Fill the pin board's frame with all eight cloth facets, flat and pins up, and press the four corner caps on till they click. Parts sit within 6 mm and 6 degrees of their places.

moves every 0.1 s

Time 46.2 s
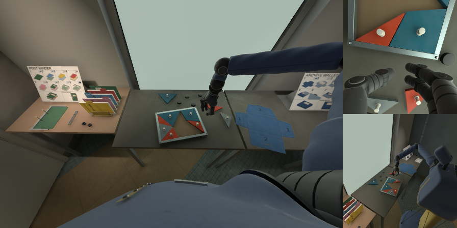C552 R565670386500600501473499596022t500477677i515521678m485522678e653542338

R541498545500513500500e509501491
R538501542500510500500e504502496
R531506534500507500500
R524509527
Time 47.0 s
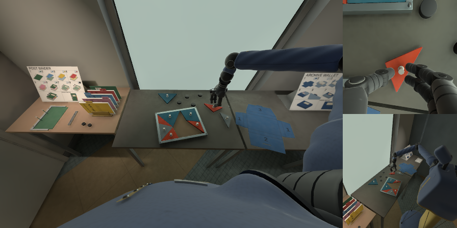C553 R585676408500600500489500599022t500477677i515521678m485522678e654545337

hold
hold
R499503499
R499508499
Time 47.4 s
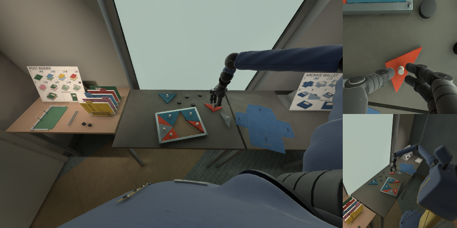C552 R585676409500600500489500599022t500477677i515521678m485522678e654546337

R500513499
R500516499
R499514499e496507504
R499508499t500504500i500495500m500495500
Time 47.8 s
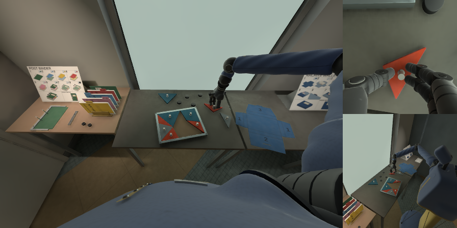C552 R585683408500600500489500599022t500477677i515521678m485522678e653548338

R499502499t500505500m500494500
Rt500505500i500494500m500494500
Rt500505500i500494500m500494500
Rt500505500i500494500m500494500
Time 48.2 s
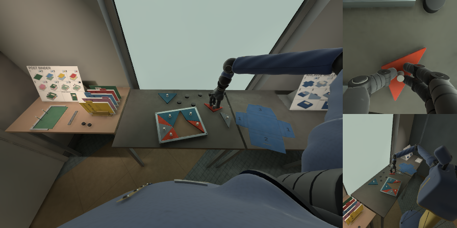C552 R585683409500600500489500599012t500482677i515516678m485517679e653548338

Rt500505500i500494500m500494500
Rt500501500i500494500m500499500
Rt500502499i500499499m500497499
Rt500504498i500499499m500495498
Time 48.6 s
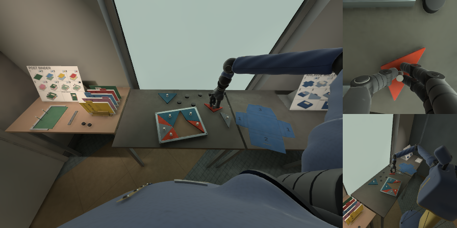C552 R585683409500600500489500599004t500485677i515509678m485514679e653548338

hold
R499498499t500505498i500499499
R499491499
R499482499t500504499i500499500
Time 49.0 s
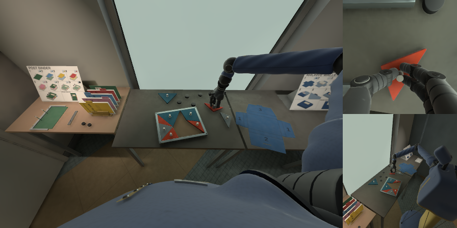C553 R585681408500600500489500599003t500486676i515508677m485514679e653548338

R499472499
R497468498e501487498
R487470493500496499500
R474475487500490499500
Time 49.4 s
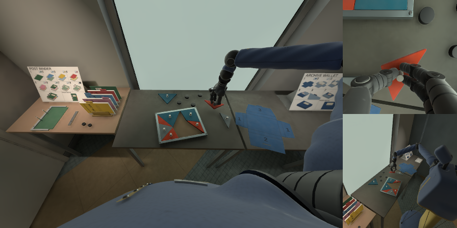C552 R582671407500600501485499599003t500486677i515508677m485514679e654543337

R459485481500479500500
R448491476500469500500e480493518
R443497472499462500500e474493523
R441498472499458500500e471494525
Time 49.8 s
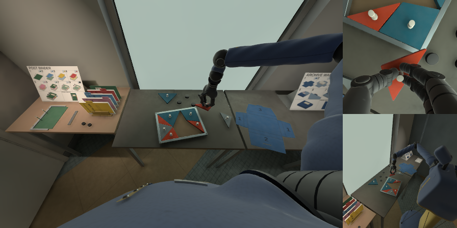C552 R561667397500600500441500581003t500486677i515508677m485514679e647539343

R442498472500455500500e469495525
R442498472500454500500e466495526
R441499471499456500500e463496527
R441499472499458500500e460497527
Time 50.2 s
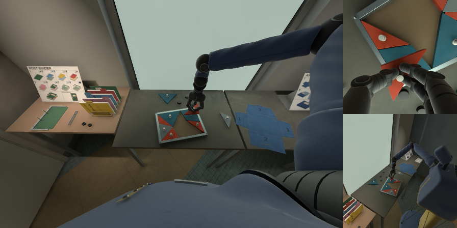C552 R539667386500600501406500535003t500486677i515508677m485514679e632536355

R443501473500464500500e460499525
R448503475500470501500e461501522
R459510479499482501500
R472517485500493500500
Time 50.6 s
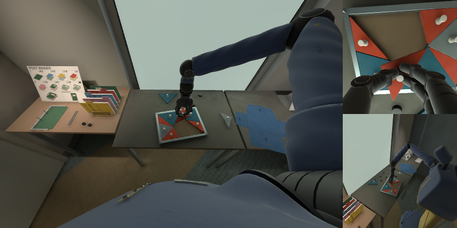C552 R517671376500600500400500492003t500486677i515508677m485514679e615536365

R485518492
R495512497500500501500
R500505499
hold
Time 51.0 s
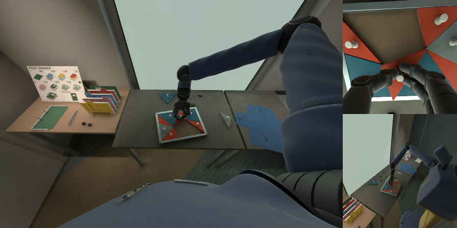C553 R515676374500600500400500491003t500486677i515508677m485514679e611541367

hold
hold
hold
R499501499500500501500
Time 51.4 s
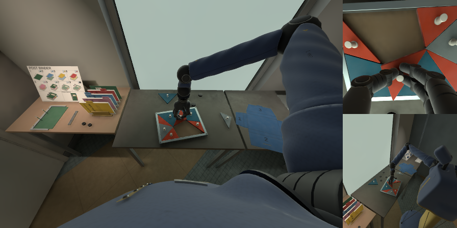C552 R515676374499600500400500491003t500486677i515508677m485514679e611541367

R500503499501500502500
R500505499501500502500
R499506499
R498506499
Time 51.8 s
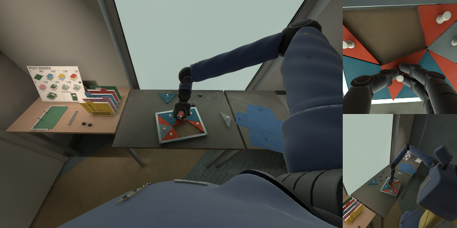C552 R515679374497600501400497491003t500486677i515508677m485514679e613543367

R499506499
R499506500
R500505501e501501500
R500503501
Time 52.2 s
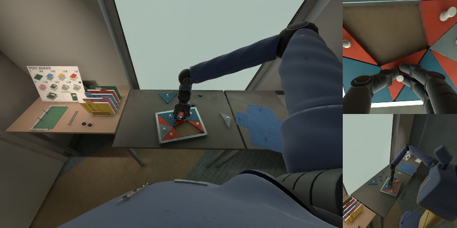C553 R515681375497600501400497491003t500486677i515508677m485514679e612545367

R499501501500499500500t500502499m500496499
R499501500t500501500m500499500
Rt500499500i500501500m500501500
Rt500498500i500503500m500502500
Rt500496500i500504500m500503500
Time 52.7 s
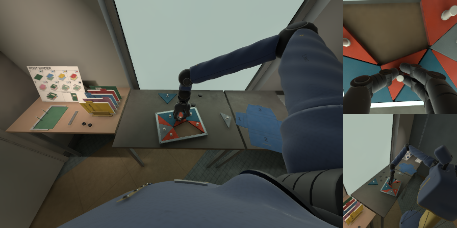C552 R515682375497600501400497490005t500485677i515510677m485515679e612545367

Rt500495500i500505500m500505500
Rt500490500i500510500m500509499
Rt500489500i500509501
Rt500490500i500508501m500504499
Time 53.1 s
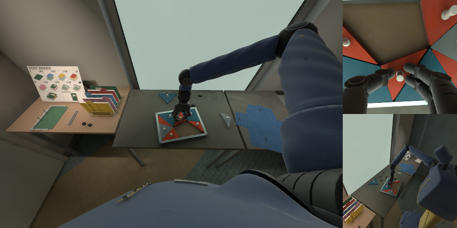C552 R515682376497600501400497490022t500476676i515519678m485523678e612545367

R499498499m500500499
R499490499i500502500m500498500
R500482499t500500501
R506475499t500504500
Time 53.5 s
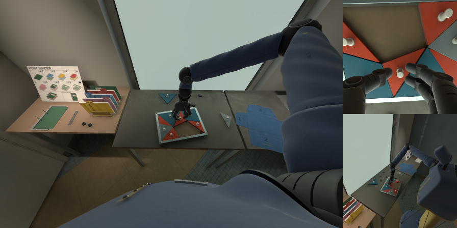C553 R515678375497600501400497490027t500472677i515521678m485522678e613543366

R515473498t500505500
R531479500
R547488500e544491474
R559494500500500499500e551494468
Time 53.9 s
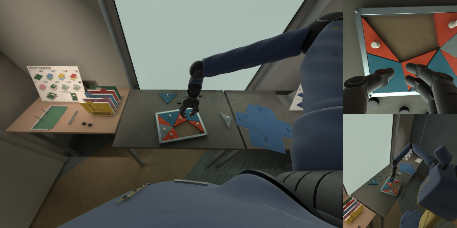C552 R531670376497600501401497490023t500477676i515522678m485522678e626537359

R563497499e554498463
R564499499e553501460
R564499500499500499500e549502459
R564498500e546502457
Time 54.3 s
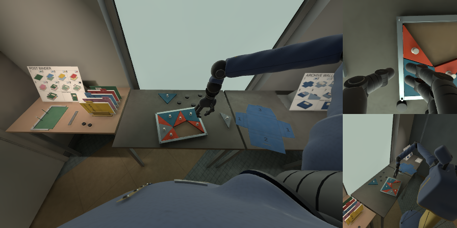C552 R558670376498600500401498490022t500477676i515522678m485522678e648537342

R565499500500499498500e543504456
R565499500e542505454
R565499500e538505454
R564499500e532506456
